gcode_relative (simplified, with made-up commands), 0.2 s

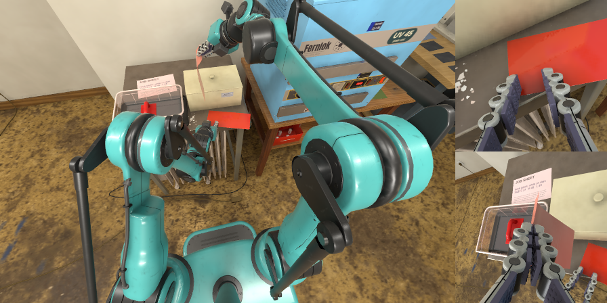R 683 -72 354, 60 46 -65, -6 -79 -61, 0. L 632 -73 23, 77 -27 -58, -33 -94 0, 28. Camera 40 -16 765, 49 -11 -86, -22 -97 0

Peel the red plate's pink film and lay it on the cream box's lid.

T1 G91 G1 X30.6 Y7.7 Z-0.5
T2 G91 G1 X15.4 Y-26.2 Z-1.5 A1.6 B5.3 C0.1 S68.3
